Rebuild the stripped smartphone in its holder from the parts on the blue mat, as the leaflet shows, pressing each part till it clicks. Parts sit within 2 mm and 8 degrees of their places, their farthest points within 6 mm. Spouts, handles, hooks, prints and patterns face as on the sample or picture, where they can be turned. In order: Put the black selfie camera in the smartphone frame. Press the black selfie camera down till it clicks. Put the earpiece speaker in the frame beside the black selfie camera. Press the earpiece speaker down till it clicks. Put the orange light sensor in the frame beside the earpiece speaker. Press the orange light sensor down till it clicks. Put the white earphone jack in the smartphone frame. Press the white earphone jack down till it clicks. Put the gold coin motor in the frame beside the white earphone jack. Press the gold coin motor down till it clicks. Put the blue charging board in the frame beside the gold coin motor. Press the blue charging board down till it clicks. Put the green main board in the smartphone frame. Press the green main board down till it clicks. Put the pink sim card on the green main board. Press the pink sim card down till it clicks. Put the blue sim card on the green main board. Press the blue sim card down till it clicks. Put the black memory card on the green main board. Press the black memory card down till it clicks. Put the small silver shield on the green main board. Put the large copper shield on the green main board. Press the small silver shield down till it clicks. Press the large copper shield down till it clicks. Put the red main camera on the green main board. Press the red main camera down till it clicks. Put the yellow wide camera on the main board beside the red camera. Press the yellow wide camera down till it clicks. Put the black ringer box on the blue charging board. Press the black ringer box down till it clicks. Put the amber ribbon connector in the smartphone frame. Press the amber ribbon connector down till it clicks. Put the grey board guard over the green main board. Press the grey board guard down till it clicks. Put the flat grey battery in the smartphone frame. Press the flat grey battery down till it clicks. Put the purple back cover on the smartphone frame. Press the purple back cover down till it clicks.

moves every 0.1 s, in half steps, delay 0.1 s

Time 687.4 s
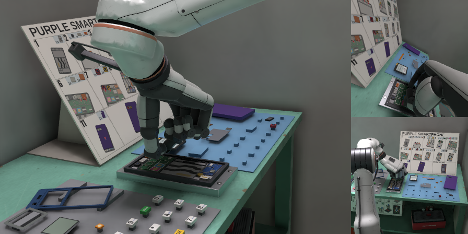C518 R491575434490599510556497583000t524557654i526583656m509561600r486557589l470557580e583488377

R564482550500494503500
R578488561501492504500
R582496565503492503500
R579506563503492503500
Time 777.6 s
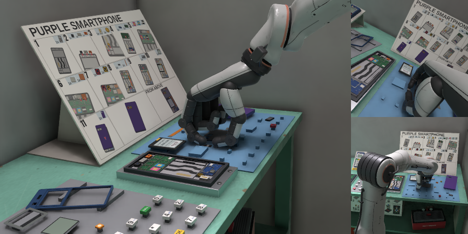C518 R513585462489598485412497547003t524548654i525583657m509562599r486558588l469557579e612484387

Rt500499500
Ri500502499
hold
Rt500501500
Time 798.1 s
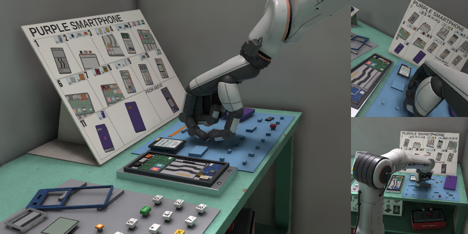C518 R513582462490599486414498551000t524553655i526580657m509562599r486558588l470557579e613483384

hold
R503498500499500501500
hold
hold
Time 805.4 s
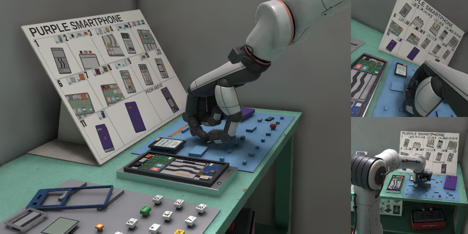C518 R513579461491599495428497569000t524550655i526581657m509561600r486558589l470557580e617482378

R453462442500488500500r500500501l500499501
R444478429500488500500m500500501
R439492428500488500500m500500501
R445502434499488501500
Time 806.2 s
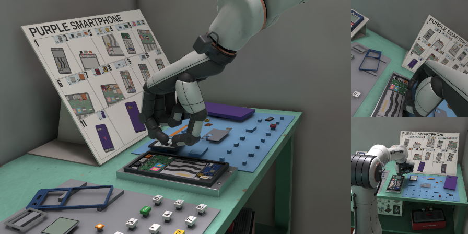C518 R493574437493600494418497558000t524550655i526581657m509562601r486558590l470556581e613482376

R496512493
R500506497
hold
R503500500
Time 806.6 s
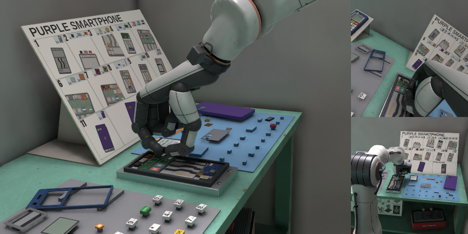C518 R490577434492599494418497557000t524550655i526581657m509562601r486558590l470556581e612482377

hold
hold
hold
R501504501
R500510503500498500500
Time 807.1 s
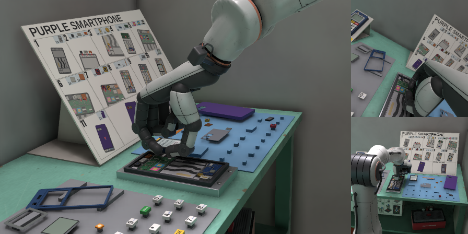C518 R491578434492599494418497556000t524550655i526581657m509562601r486558590l470556581e612482377

R501514501
R503512500m500500501
R501506499
R500500500
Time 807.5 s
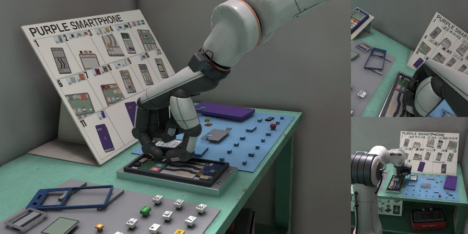C518 R490581435492599494417497556000t524551654i526580657m509561601r486558590l470556581e611483378

Rt500501500
hold
Rt500499500i500501500m499500501r500500501l500500501
Rt500497500i500504500m499500503r500499502l500500502
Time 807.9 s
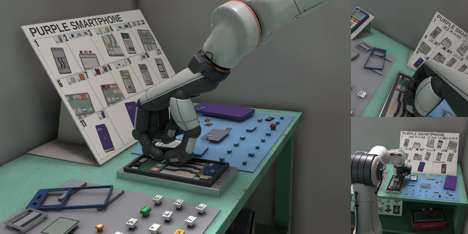C518 R490581435492599494417497556000t524552654i526579657m509561602r486558590l470556581e611483378

Rt500496500i499506500r500500503l500500503
Rm500501503r500500503
hold
Rm500500501
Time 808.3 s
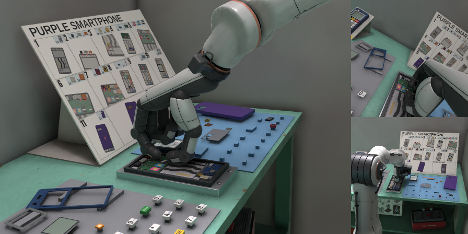C518 R490581435492599494417497556004t524548654i525585657m509562605r486558594l469556584e611483378

Rl501500500
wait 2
R503492500
R504482499
R510464493501500499500
R522450485502500493500
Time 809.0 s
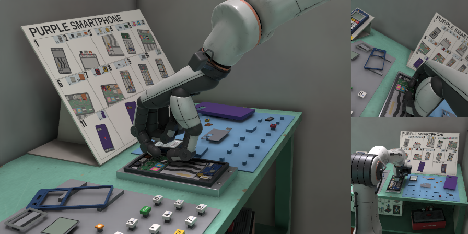C518 R491578434492599494417497556004t524548654i525585657m509562606r486558594l470556585e613482376

R540456473503500489500i501500500
R556472463503500486500
R557486465503500486500
R546492473503498489500i499500500
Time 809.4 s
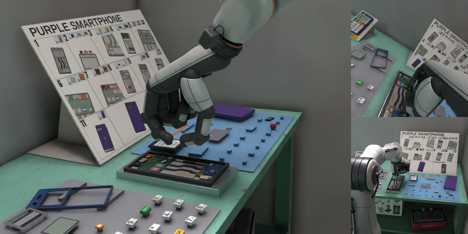C518 R499571429499600496417501556004t524548654i526585657m509562606r486558594l470556585e620481372

R530498479
R519500488499500496500
R511500495
hold
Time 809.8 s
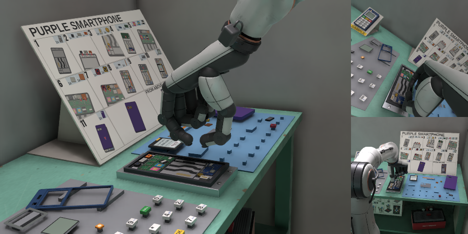C518 R506570425503600497417504556004t524548654i525585657m509562606r486558594l470556585e626481369

hold
hold
R500500500
hold
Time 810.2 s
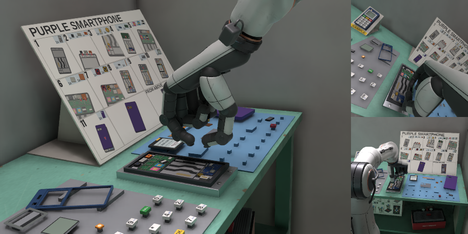C518 R507570424504600497417505556004t524548654i525585657m509562606r486558594l470556585e626481369

hold
hold
Rt500495500i499506499
Rt499489501i498511500
Rt499484503i498516501
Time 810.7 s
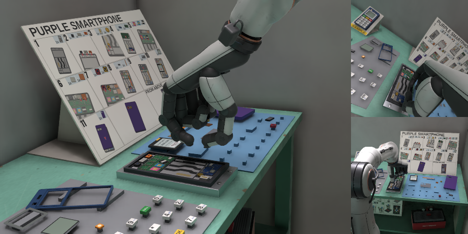C518 R507570424504600497417505556008t524545654i525588656m509562606r486558594l470556585e625481369

Rt496483511i497517512
Rt497485517i498517521
Rt499484517i499515517
Rt503484511i500516509
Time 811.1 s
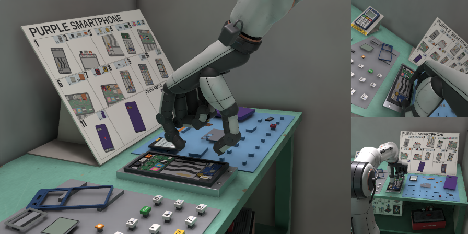C518 R507570424504600497417505556041t521524669i521612674m509562606r486558594l470556585e626481369

Rt501484505i500516502
Rt502482501i500517500
Rt500482500i500517499
R501500499t499480499i500516499
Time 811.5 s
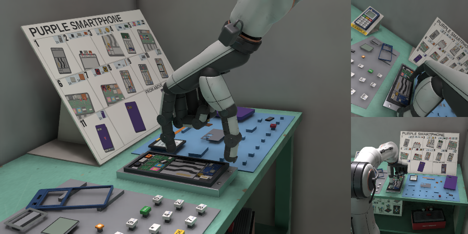C518 R507570424504600497417505556072t523503677i521632678m509562606r486558594l470556585e626481369

R500504494t498485499i500513498
R499510490t499491499
R499516490i500502499
R502518493
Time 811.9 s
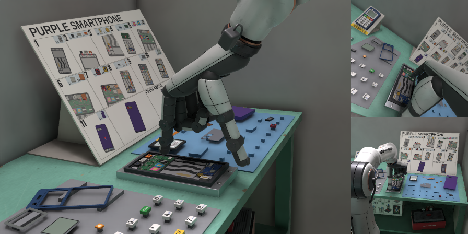C518 R506572423504600497417505556096t522485675i521643678m509562606r486558594l470556585e625481369

R503516497
R501512499500500500500
hold
Ri500506498
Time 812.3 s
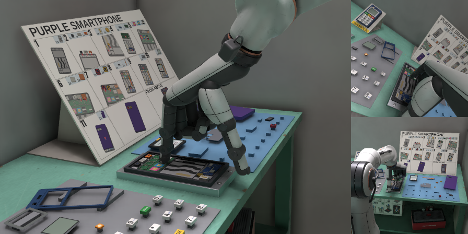C518 R506575422504600497417505556097t522484675i521643678m509562606r486558594l470556585e625481370

Ri501507498
Ri501507498
Ri501506498
Ri500504498
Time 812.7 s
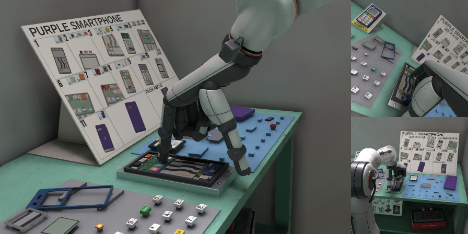C518 R507575422504600497417505556099t522484675i522649676m509562606r486558594l470556585e625481370

hold
R504500504500494500500
R505500509500486500500
R507500510500482500500
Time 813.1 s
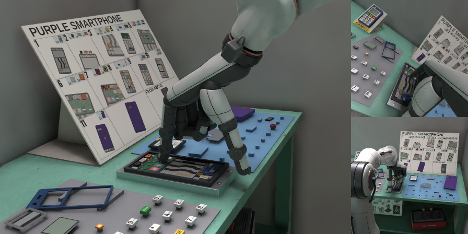C518 R507575423504600498414505551098t522484675i522647677m509562606r486558594l470556585e625481369

R507498513499482499500i500506498
R508498514499480499500
R507500513500480500500i500506498
R505498511500482500500
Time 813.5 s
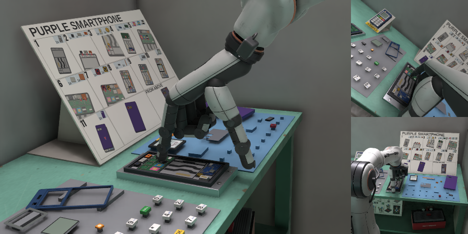C518 R508575426505600499408505538101t522484675i522652675m509562606r486558594l470556585e624481370

R505498514499482501500i500498501
R505498514499480501500i500496501
R504500513500482500500
R503498509500488500500i500498501
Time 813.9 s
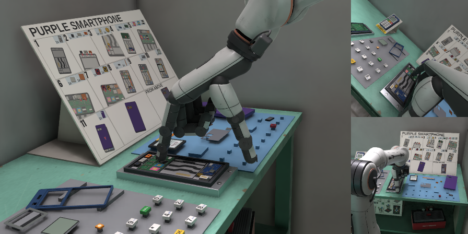C518 R509575428505600499403505526100t522484675i522649676m509562606r486558594l470556585e623481371

hold
R503494500
R501490499
R501482501
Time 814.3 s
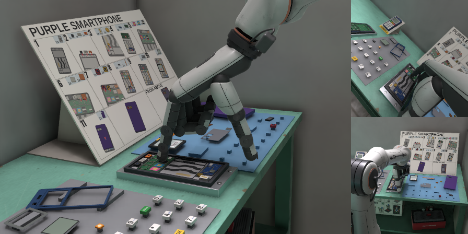C518 R509574429505600499403505522099t522484675i522648676m509562606r486558594l470556585e622481372

R503476506
R504478510
R504488510
R501494507
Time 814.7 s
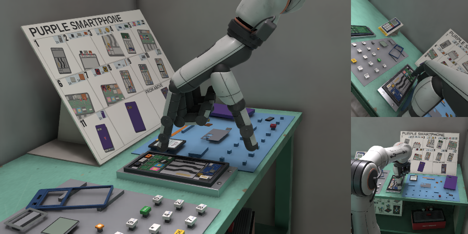C518 R510570430505600499403505522099t522484675i522648676m509562606r486558594l470556585e623481371

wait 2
R503500500t500504501i500499500
Rt500505501
Ri500496501
Rt500500501i500498501
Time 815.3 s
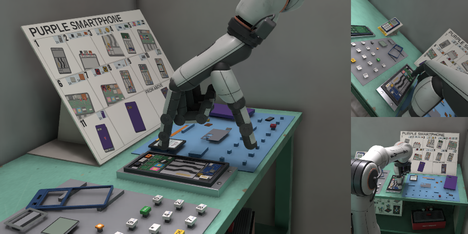C518 R510570431505600499403505522094t522489676i522647677m509562606r486558594l470556585e622481372

hold
hold
Rt500501500
hold
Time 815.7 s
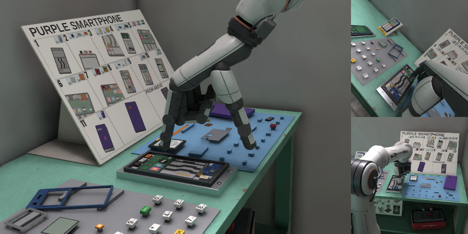C518 R510570431505600499403505522094t522488676i522645677m509562606r486558594l470556585e622481372

hold
hold
R499512493
R497526489t500496499i500504499
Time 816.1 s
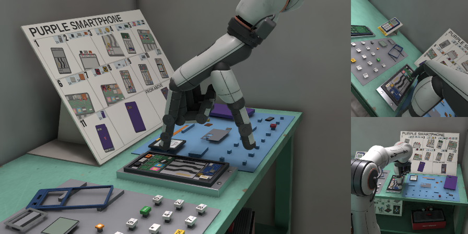C518 R510570431505600499403505522093t522489676i522645677m509562606r486558594l470556585e622481372

R499526490
R500514497
R501506499t500499500
hold
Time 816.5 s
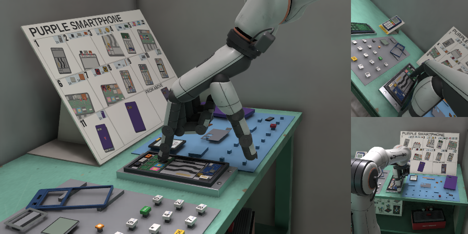C518 R509574429505600499403505522098t522485675i522646677m509562606r486558594l470556585e622481372

hold
R501500501
R501500501500498500500i500503499
R501500507500490500500
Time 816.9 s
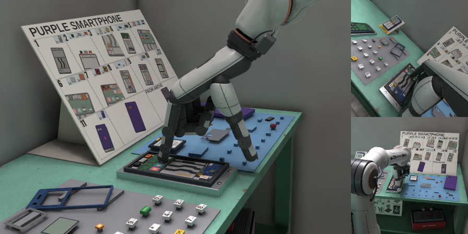C518 R509575429505600499403505522098t522485675i522647677m509562606r486558594l470556585e622481372

R503498511500484500500i500503499
R503498514499482499500i500502499
R503498514499480499500
R503500514500480500500i499500500
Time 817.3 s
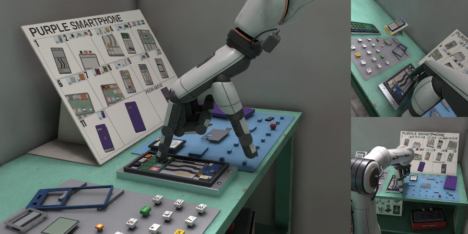C518 R510575431505600500401505512099t522485675i522649676m509562606r486558594l470556585e620481374

R503500511500482500500i500502499
R501498507500490500500
hold
R501494501
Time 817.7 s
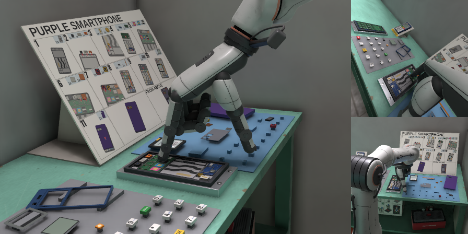C518 R510575434505600501400505499098t522485675i521645677m509562606r486558594l470556585e617482376

R501488501i500505499
R501480504
R501474507i500503499
R501480507
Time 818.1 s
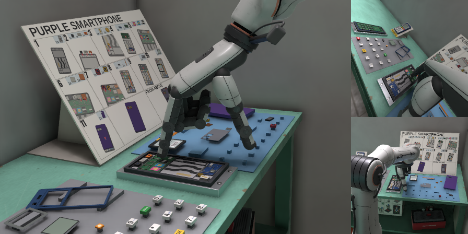C518 R510572434505600501400505500099t522485675i522648676m509562606r486558594l470556585e617482376

R501490507
hold
hold
hold
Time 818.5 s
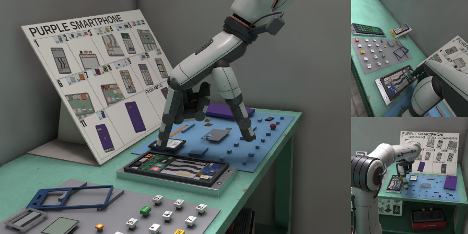C518 R510570436505600500400505500099t522485675i522648676m509562606r486558594l470556585e617482377

hold
Rt500509503i500491503m500500498r500500498l500500499
Rt500502501i500498501m500501500r500499500l500499500
Rt500509502i500495501m500500499l500500499
Rt500498500i500501500m500500501l500500501
hold
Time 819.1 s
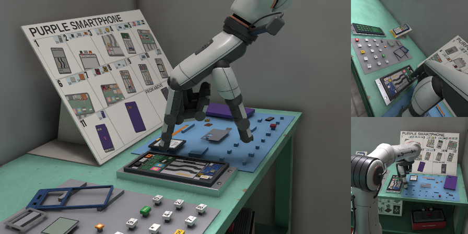C518 R510570436505600500400505500092t522490677i522643678m509562605r486557594l470555584e617482377

Ri500506498
Rt500499500
Ri500503499
hold
hold
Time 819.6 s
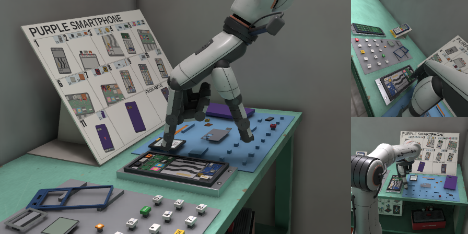C518 R510570436505600500400505500092t522488676i522640679m509562605r486557594l470555585e617482377

R504512493t500496499i500508498
R505526487
R503524489
R502514496
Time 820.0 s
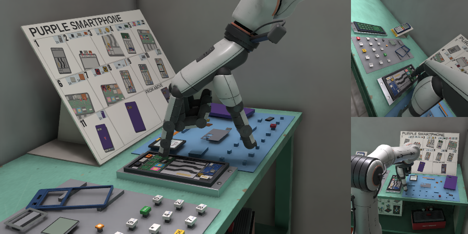C518 R510573434505600500400505500098t522485675i522647676m509562605r486557594l470555585e617482376

R501506499
hold
hold
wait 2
R501500501500498500500
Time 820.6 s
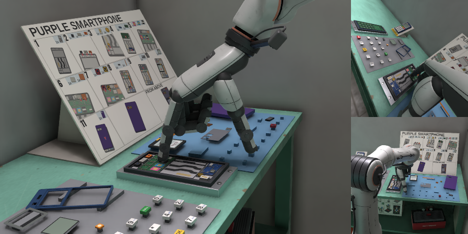C518 R510575434505600500400505500099t522484675i522649676m509562605r486557594l470555585e617482376

R501500507500492500500
R501498510500486500500
R500498511500484500500
R500498511500484500500i500499500
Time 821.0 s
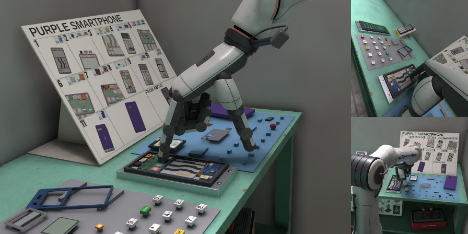C518 R510575436505600501400505492100t522484675i522649676m509562605r486557594l470555585e616482378

hold
hold
R503494500499500499500i500501500
R501488501
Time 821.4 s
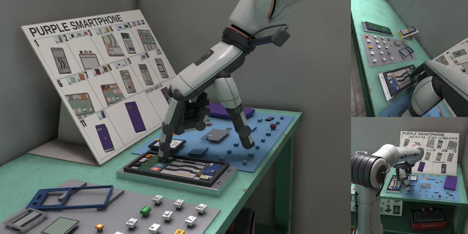C518 R510574437505600501401505487099t522484675i522648676m509562605r486557594l470555585e614482380

R501480504
R500476508
R500480508
R500490508
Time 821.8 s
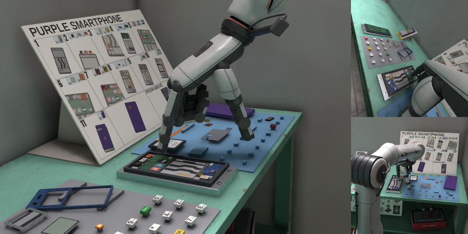C518 R510570438505600501401505487100t522484675i522649676m509562605r486557594l470555585e614482380

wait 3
Rt500504501i500496501
hold
Ri500497501
hold
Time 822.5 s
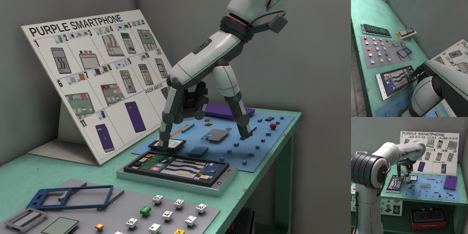C518 R510570439505600501401505487094t522488676i522645677m509562605r486557594l470555585e613482380

Rt499500500
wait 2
R502502493t500497499i500503499
R502508490t500496499
R502514490i500503499
R503518492
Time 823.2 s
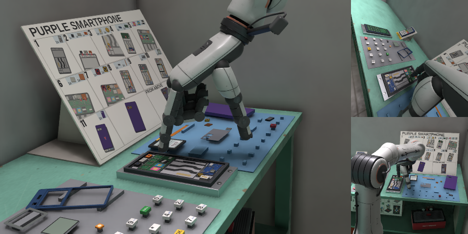C518 R510571438505600501401505487097t521486676i522647676m509562605r486557594l470555585e614482380

R502516493
R500512497
R500506500
hold
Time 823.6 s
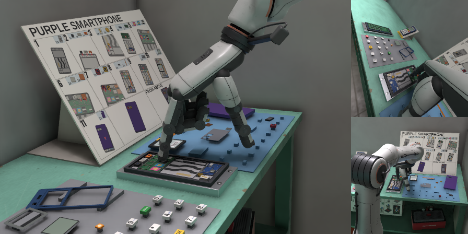C518 R510574436505600501401505487099t521484675i522648676m509562605r486557594l470555585e614482380

hold
hold
hold
R500500506500492500500
R500500511500484500500
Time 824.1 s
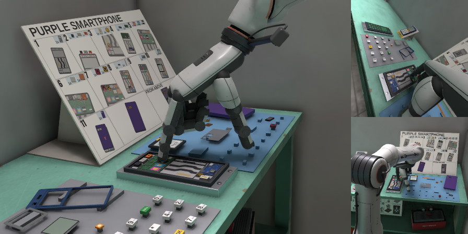C518 R510575437505600501401505486100t521484675i522648676m509562605r486557594l470555585e614482380

R500500514500480500500
R498500513500480500500
R495500513500482500500
R497498511500484500500
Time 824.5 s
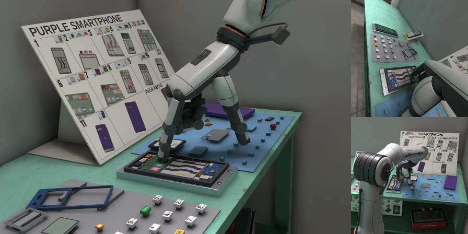C518 R509575440504600502405505470100t521484675i522649676m509562605r486557594l470555585e609484385

R500498508499490499500i500499500
R501498501499496499500i500498500
R501494499i500499500
R500486500
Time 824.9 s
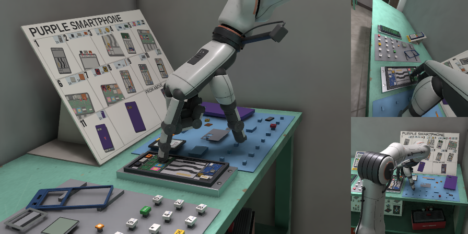C518 R509575441505600501407505465099t521484675i522647676m509562605r486557594l470555585e607485387

R500478503i500501500
R500476506
R500482508
R498490510
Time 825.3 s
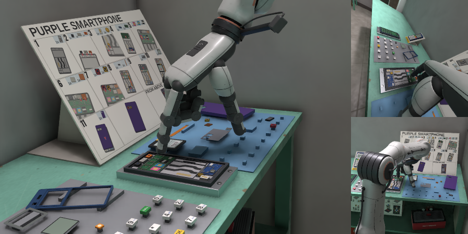C518 R508571442505600502406505465100t521484675i522648676m509562605r486557594l470555585e607485387

hold
R500498500
hold
Rt500504501i500496501
hold
Ri500497501
hold
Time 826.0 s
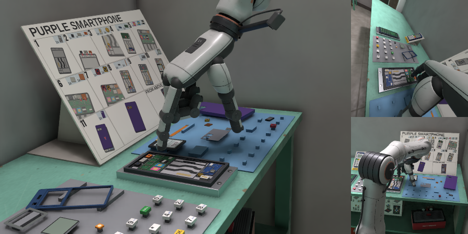C518 R508570443505600501406505465094t521488676i522645677m509562605r486557594l470555585e607485388

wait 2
R506512492t500497499i500503499
R509524486t500496499i500504499
R506522489
R503512497
